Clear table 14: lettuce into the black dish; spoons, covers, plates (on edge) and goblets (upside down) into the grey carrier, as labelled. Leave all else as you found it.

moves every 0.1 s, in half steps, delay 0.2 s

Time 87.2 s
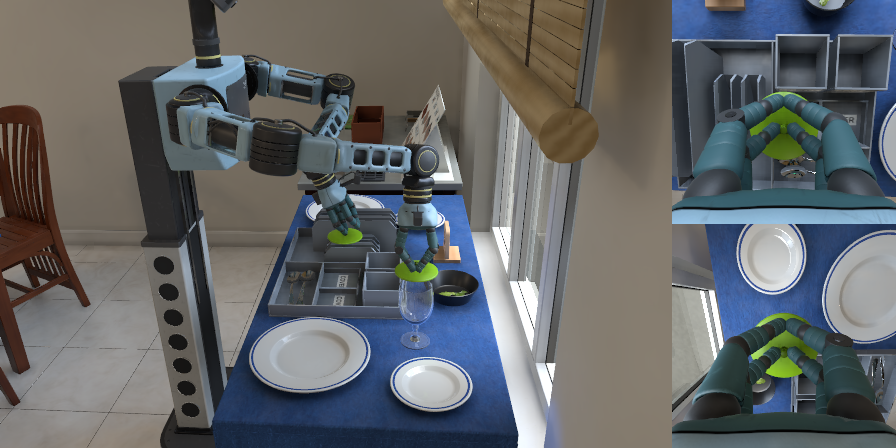C525 R537652530498597476400500510000t519496631i519509631m481511631r481489631e467581518 L501671606543590498491502400000t519506631i519493631m481489632r481511631e494598675

L490574490
L496544501
hold
hold
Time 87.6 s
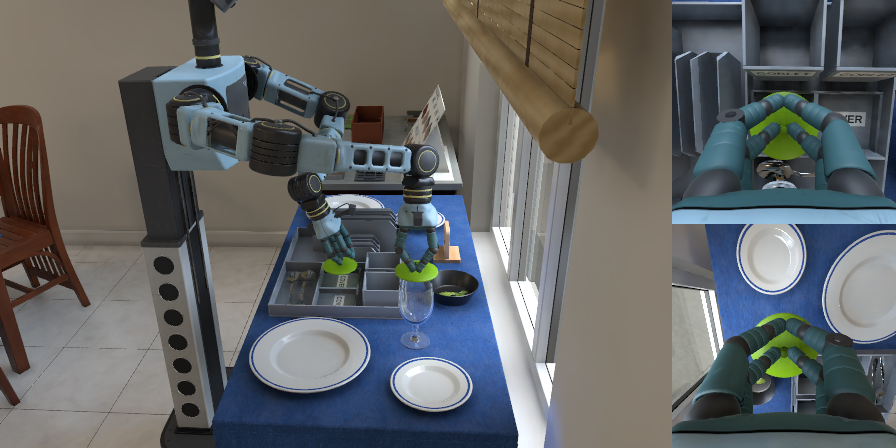C525 R537652530498597476400500510000t519496631i519509631m481511631r481489631e467581518 L498685601543590498491502400000t519506630i519493631m481489632r481511631e491605670

hold
hold
hold
hold
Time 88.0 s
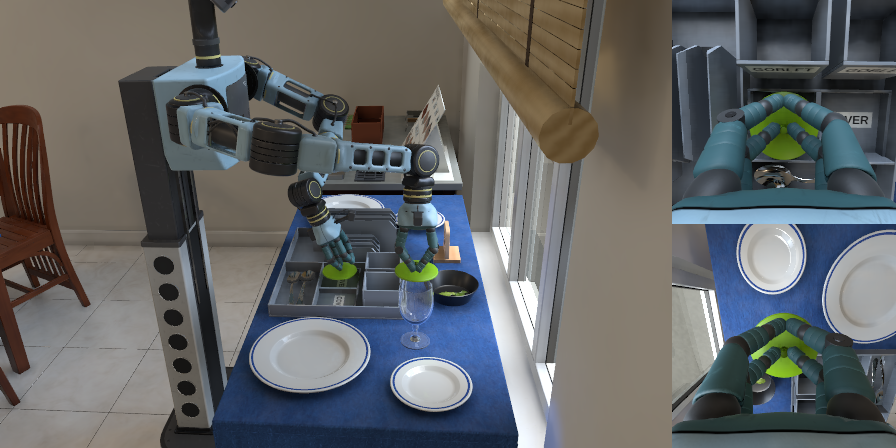C525 R537652530498597476400500510000t519496631i519509631m481511631r481489631e467581518 L498688601543590498491502400000t519506630i519493631m481489632r481511631e490606670

hold
L499500506
hold
hold
Rt500501499
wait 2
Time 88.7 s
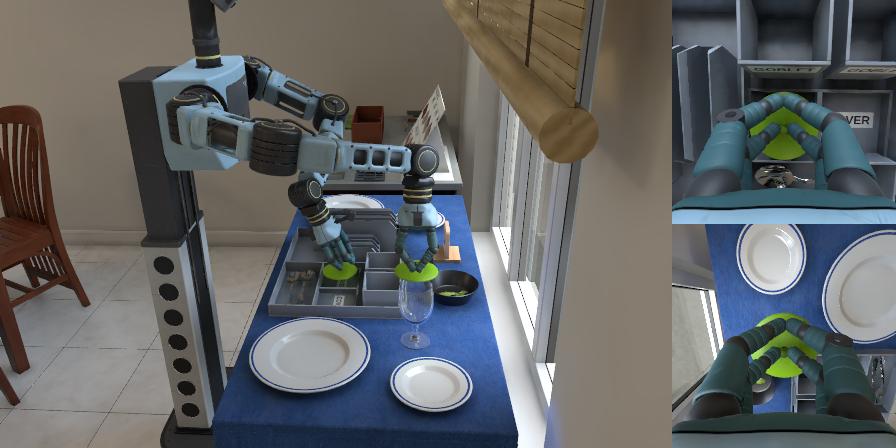C525 R537652530498597476400500510000t519495631i519508631m481511631r481489631e467581518 L498688602543590498491502400000t519506630i519493631m481489632r481511631e490606670

Rt500502499 L498502501
L500504503
L498512504
L498516504
L497524502
L498528501
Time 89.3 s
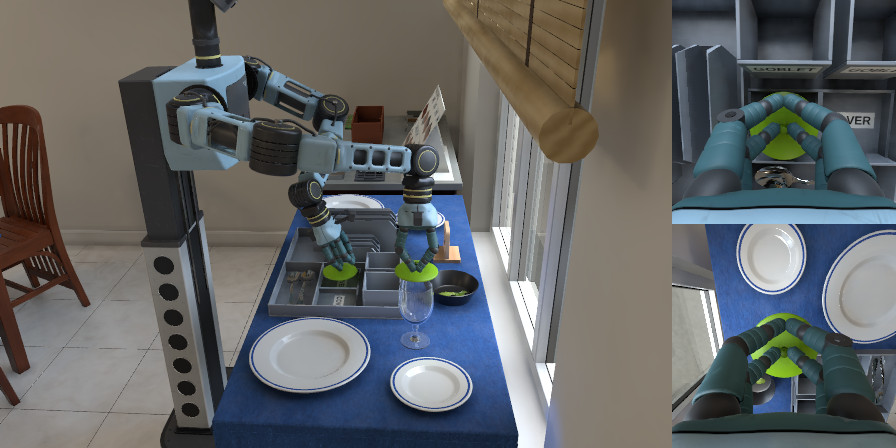C525 R537652530498597476400500510000t519495631i519508631m481511631r481489631e467581518 L498689602543590498491502400000t519506630i519493631m481489632r481511631e490607670

L498530501
L500528503
L498522504
L500516503
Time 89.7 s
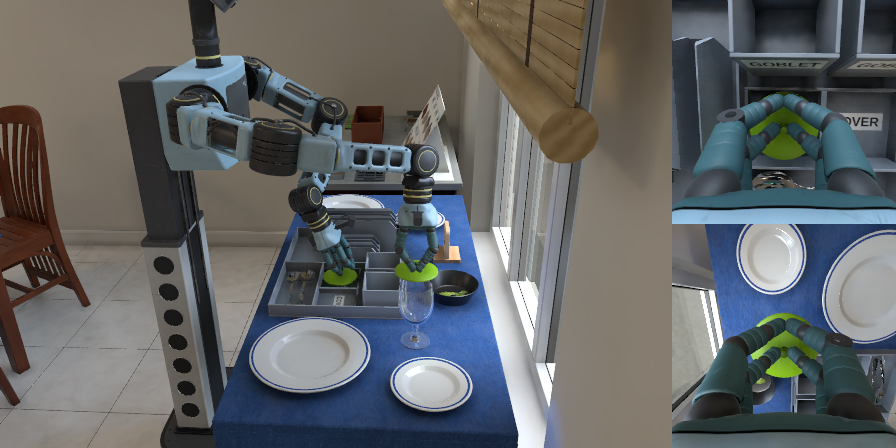C525 R537652530498597476400500510000t519495631i519508631m481511631r481489631e467581518 L498693602543590498491502400000t519506630i519493631m481489632r481511631e489609669

hold
hold
hold
hold
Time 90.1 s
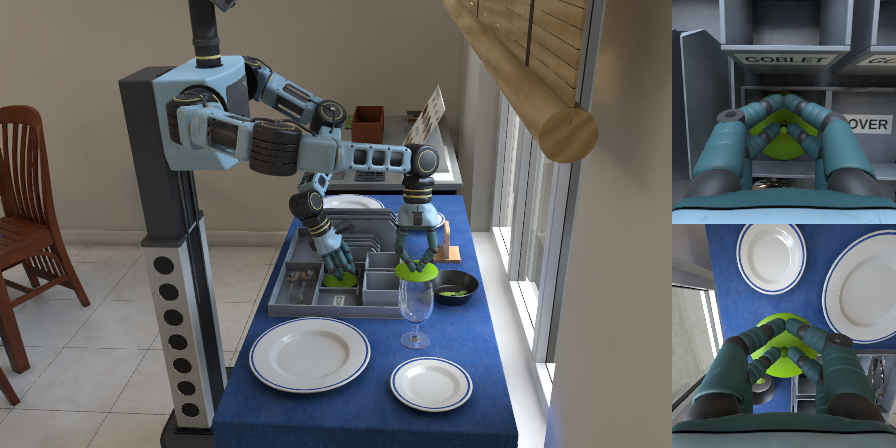C525 R537652530498597476400500510000t519495631i519508631m481511631r481489631e467581518 L498696602543590498491502400000t519506630i519493631m481489632r481511631e488610669

R481498518 Lr500494498
R461498538 L497496502t500504500i500497500m500501499r500500499
R429498565 L497482502t500516501i500485501m500489500r500511500
R400498588 L498464504t500523501i500478501m500482500r500518500
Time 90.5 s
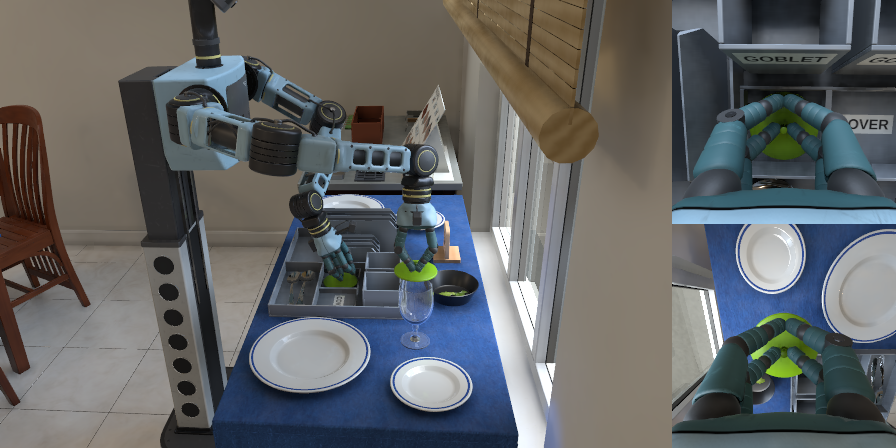C525 R535652532498597476400500510000t519495631i519508631m481511631r481489631e466581517 L498696602543590498491502400000t519507630i519493631m481489632r481512632e488610669

R381498606 L503432510497494500500t500519500i500480500m500482499r500517499
R372498613500500503500 L509406520496486501500m500489499r500511499
R372504613e493496493 L520384542491470504500
R377516609e500506500 L532376566486454505500m500498500r500502500
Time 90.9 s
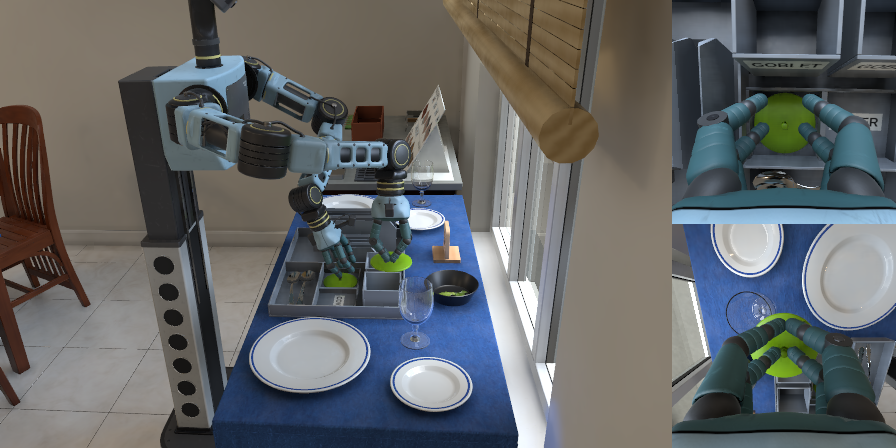C525 R519652546499597476400501510000t519495631i519508631m481511631r481489631e462581513 L498688603543590498493501400041t519529631i519472631m481471631r481528631e490606672

R390548597e514518512 L545384591483442507500
R407584583 L553402607482434506500e512454614
R422618570 L563432624481432508500e499464626
R434634559502500503500 L570456637481430508500e483472632
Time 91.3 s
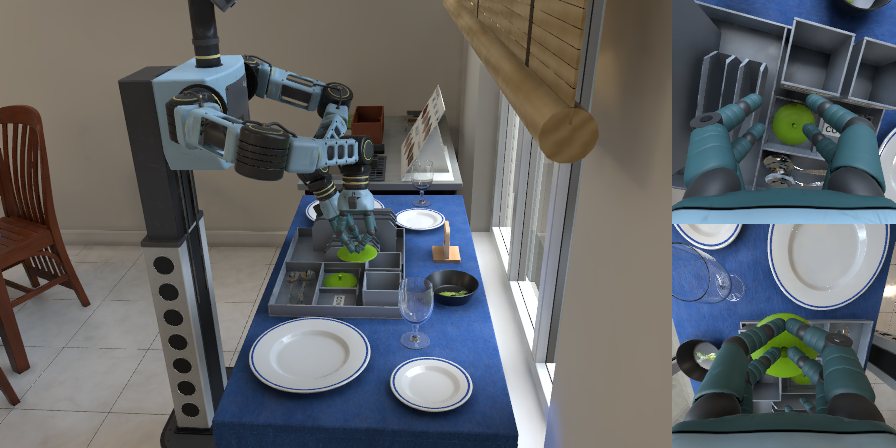C525 R502658561498597475400500510000t519495631i519508631m481511631r481489631e463583514 L504671614540592501519492402045t519530631i519469631m481470631r481530631e494599686

R443638548 L572478647481430508500e469480637
R454628540 L574490653480430507500e458486630
R469602525 L575496655480430507500e450484623
R480572514 L577498657480430507500
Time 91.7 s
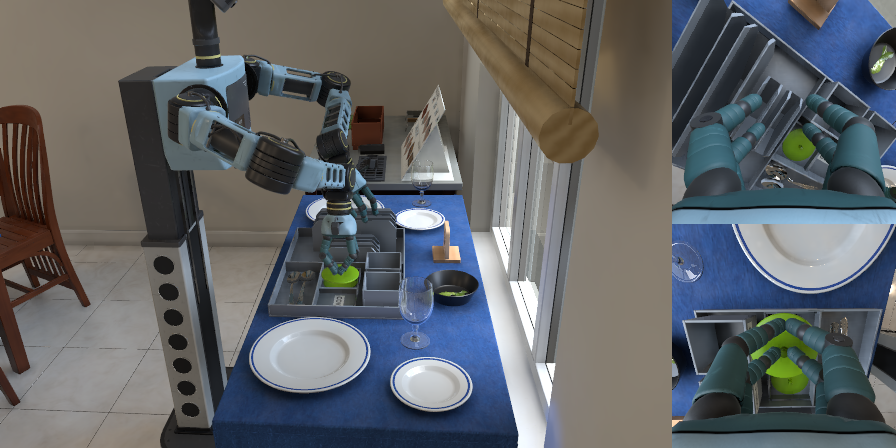C525 R493679569496597476400499510000t519495631i519508631m481511631r481489631e467592520 L515665636535594505554484417045t519530631i519469631m481470631r481530631e490595707

R491542504 L575498655482430506500
L574502653483430507500
Rt500503499 L571514646483430507500
L567532639480430507500
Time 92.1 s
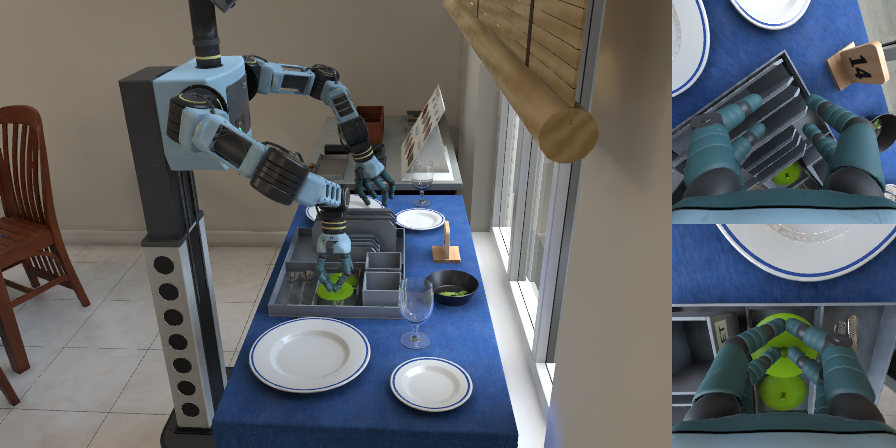C525 R491689571496597476400499510000t519495631i519508631m481511631r481489631e468597522 L527665660529596507581479445045t519530631i519469631m481470631r481530631e481592724

L561558624480432507500
L553584609480432507500
Rt500502499 L544606594482434506500e497532492
L537616579483438504500
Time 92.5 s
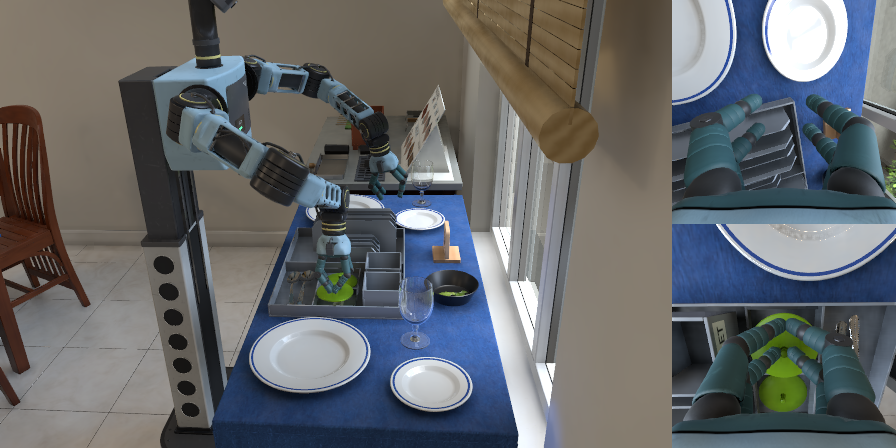C525 R491689571497597476400499510000t519496631i519508631m481511631r481489631e468597522 L537673680522597505596480481045t519530631i519469631m481470631r481530631e476594730

L527602559487448502500
L518578539491462501500
L508548521496478501500
hold
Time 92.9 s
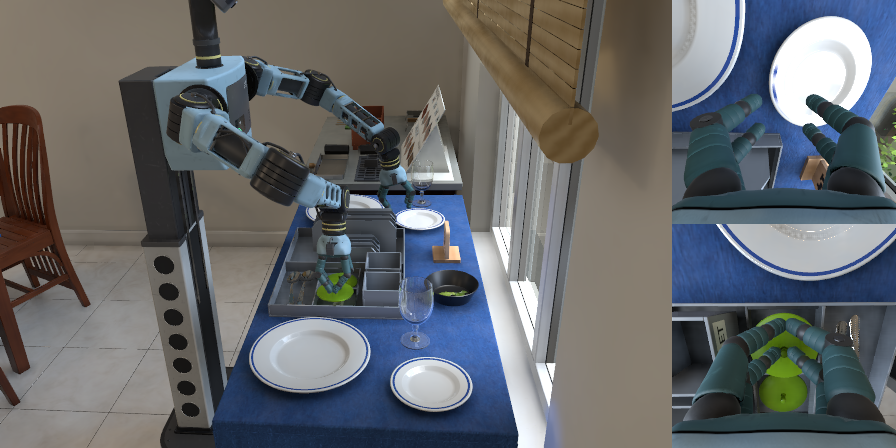C525 R491689571497597476400499510000t519495631i519508631m481511631r481489631e468597522 L542688690518598503598482509045t519530631i519469631m481470631r481530631e476598728

L500508503
hold
hold
hold
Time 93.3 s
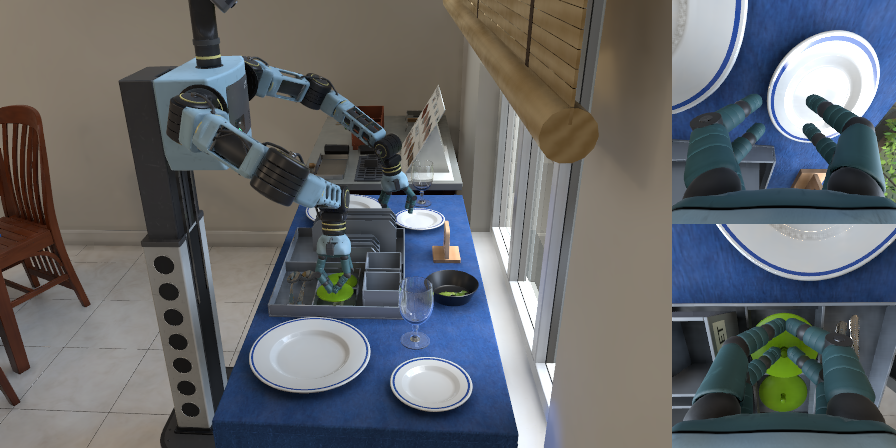C525 R491689571496597476400499510000t519495631i519508631m481511631r481489631e468597522 L543692692517598503597482516045t519530631i519469631m481470631r481530631e476601726

hold
hold
L497498495
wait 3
L499498498
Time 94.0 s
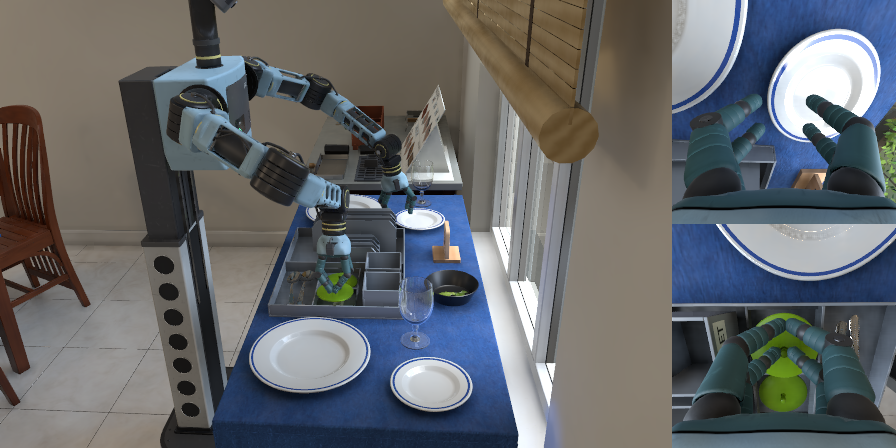C525 R491689571496597476400499510000t519495631i519508631m481511631r481489631e468597522 L543692692517598503597482516045t519530631i519469631m481470631r481530631e476601726

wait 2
R498502501 L497512500
R498506501 L497526500
R500512500 L497538500
R500518500 L498542501
R500524500 L499536498
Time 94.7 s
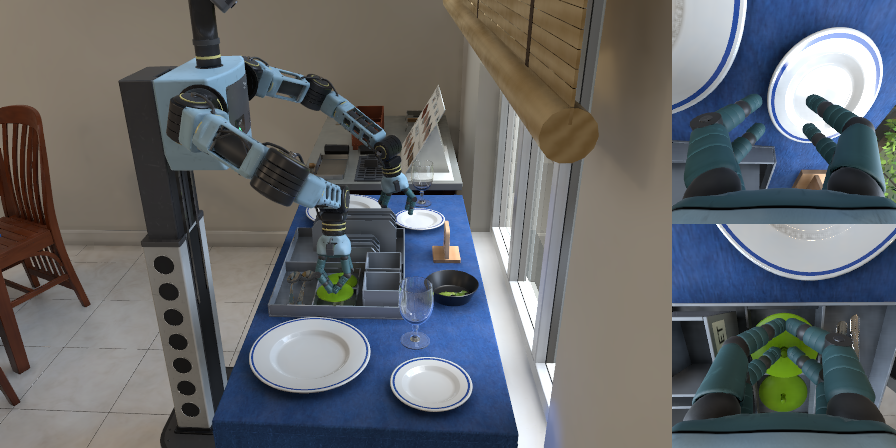C525 R491689571496597476400499510000t519495631i519508631m481511631r481489631e468598522 L543694692517598503597483516045t519530631i519469631m481470631r481530631e477602726

R497528500 L497530500
R497530500 L497520500
R497530500 L497512500
R497524500
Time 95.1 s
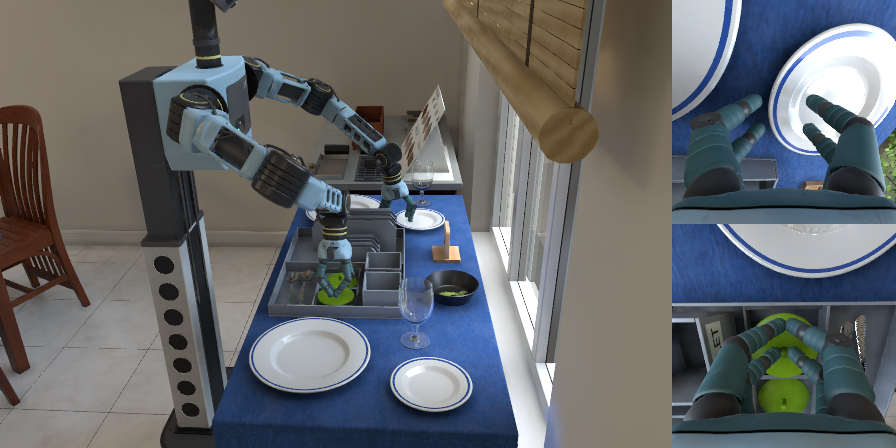C525 R491693571496597476400499510000t519495631i519508631m481511631r481489631e468600524 L543701692517598503597483516045t519530631i519469631m481470631r481530631e477605723

R499516498
R500510500
R500504500
Li500499501m500499501
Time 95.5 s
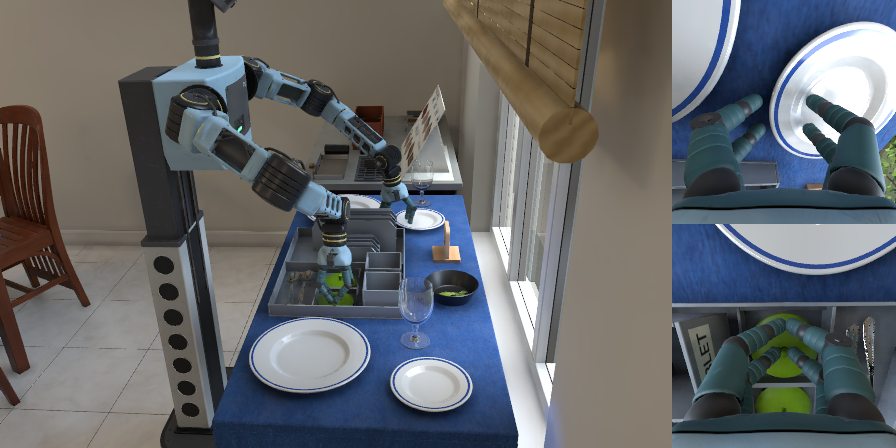C525 R491697571496597476400499510000t519495631i519508631m481511631r481489631e468602525 L543701692517598503597483516044t519530631i519470631m481470631r481530631e477605722

Lm500498501
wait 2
Rt500499499i500500499m500496498r500504498 Lt500495500i500505500m500504500r500495500
Rt500488501i500509501m500505500r500495500 Lm500505500
Rt500477501i500520501m500516500r500484500 Lt500495500r500495500
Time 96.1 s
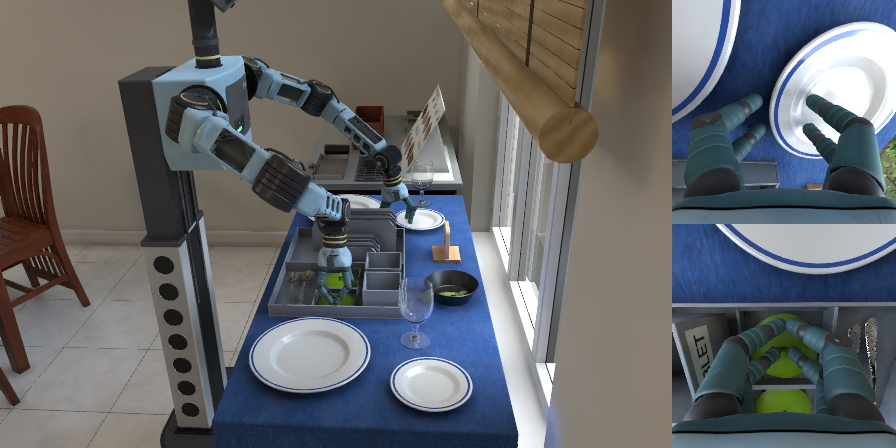C525 R491697571497597476400499510000t519495631i519509631m481511631r481489631e468602525 L542701692517599503597483516043t519529631i519470631m481470631r481530631e477605722

Rt500476501i500522501m500518500r500482500 L500504500t500495500i500505500m500505500r500495500
Rm500515500r500485500 Lt500495500i500505500m500505500r500495500
Ri500508499 Lt500495500i500505500r500495500
Lt500495500i500505500m500504500r500495500
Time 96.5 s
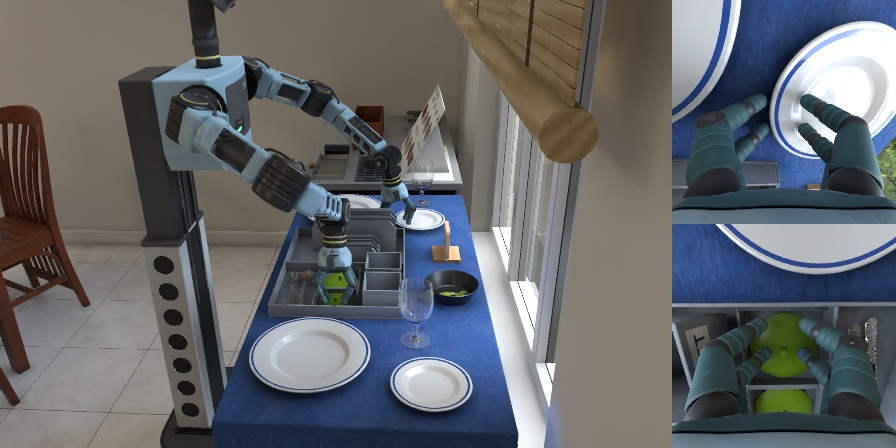C525 R491697571497597476400499510038t519472632i519527632m481525632r481475632e468602525 L542701692517599503597483516032t519523631i519475631m481475631r481524631e477606722

Lt500495500i500505500m500504500r500500501
Rt500501500i500499500 Lt500501500i500499500m500504500r500501500
Ri500499500 Lt500501500m500504500
Lm500504500
